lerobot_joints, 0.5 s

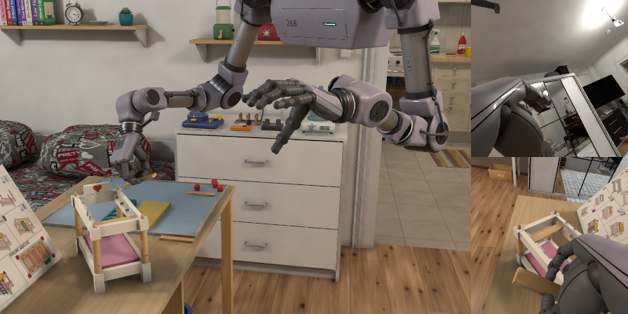R joints -6 28 105 48 -74 -1, 397 -318 210, -28 29 -91, 94 25 -21, 7, tips 16 31 108, 22 61 109, 5 44 64, -12 42 57, -28 39 52. L joints -17 6 136 22 -26 -4, 476 232 478, 80 -27 -54, -56 -1 -83, 96, tips 15 12 123, 26 -105 124, 5 -106 125, -16 -106 122, -40 -102 103. Torso joints 659. Base. Camera 1105 856 679, -64 -71 -28, -74 67 0
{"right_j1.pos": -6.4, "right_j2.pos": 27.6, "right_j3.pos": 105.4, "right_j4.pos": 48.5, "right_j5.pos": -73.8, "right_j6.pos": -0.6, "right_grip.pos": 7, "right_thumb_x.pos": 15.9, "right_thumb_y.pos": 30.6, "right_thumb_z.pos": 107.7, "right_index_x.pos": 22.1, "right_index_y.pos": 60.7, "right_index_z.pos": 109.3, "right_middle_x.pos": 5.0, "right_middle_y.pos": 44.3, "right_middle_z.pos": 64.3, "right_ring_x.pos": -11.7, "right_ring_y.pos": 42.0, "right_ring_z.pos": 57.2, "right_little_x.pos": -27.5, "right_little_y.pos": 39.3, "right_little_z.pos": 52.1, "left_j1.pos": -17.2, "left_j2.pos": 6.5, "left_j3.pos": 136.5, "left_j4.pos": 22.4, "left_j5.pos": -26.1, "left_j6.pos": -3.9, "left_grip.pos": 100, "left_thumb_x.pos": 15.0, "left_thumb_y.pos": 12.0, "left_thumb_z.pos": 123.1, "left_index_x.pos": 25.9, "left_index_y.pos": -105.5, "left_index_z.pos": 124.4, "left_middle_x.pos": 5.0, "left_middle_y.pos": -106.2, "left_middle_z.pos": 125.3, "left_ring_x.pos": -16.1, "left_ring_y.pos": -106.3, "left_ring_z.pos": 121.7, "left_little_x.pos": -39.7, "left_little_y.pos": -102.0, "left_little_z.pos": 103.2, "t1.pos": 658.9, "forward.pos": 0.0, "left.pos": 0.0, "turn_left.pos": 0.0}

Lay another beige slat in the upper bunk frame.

{"right_j1.pos": -1.8, "right_j2.pos": 25.2, "right_j3.pos": 99.1, "right_j4.pos": 54.3, "right_j5.pos": -68.7, "right_j6.pos": -24.6, "right_grip.pos": 0, "right_thumb_x.pos": 16.9, "right_thumb_y.pos": 34.5, "right_thumb_z.pos": 106.2, "right_index_x.pos": 22.1, "right_index_y.pos": 56.8, "right_index_z.pos": 107.4, "right_middle_x.pos": 5.0, "right_middle_y.pos": 44.3, "right_middle_z.pos": 64.3, "right_ring_x.pos": -11.5, "right_ring_y.pos": 42.0, "right_ring_z.pos": 57.2, "right_little_x.pos": -27.3, "right_little_y.pos": 39.3, "right_little_z.pos": 52.0, "left_j1.pos": -17.2, "left_j2.pos": 6.6, "left_j3.pos": 136.5, "left_j4.pos": 22.4, "left_j5.pos": -26.1, "left_j6.pos": -3.8, "left_grip.pos": 100, "left_thumb_x.pos": 15.0, "left_thumb_y.pos": 12.0, "left_thumb_z.pos": 123.1, "left_index_x.pos": 25.9, "left_index_y.pos": -105.4, "left_index_z.pos": 124.4, "left_middle_x.pos": 5.0, "left_middle_y.pos": -106.2, "left_middle_z.pos": 125.3, "left_ring_x.pos": -16.1, "left_ring_y.pos": -106.3, "left_ring_z.pos": 121.7, "left_little_x.pos": -39.7, "left_little_y.pos": -102.0, "left_little_z.pos": 103.2, "t1.pos": 658.9, "forward.pos": 0.2, "left.pos": -0.2, "turn_left.pos": 0.0}
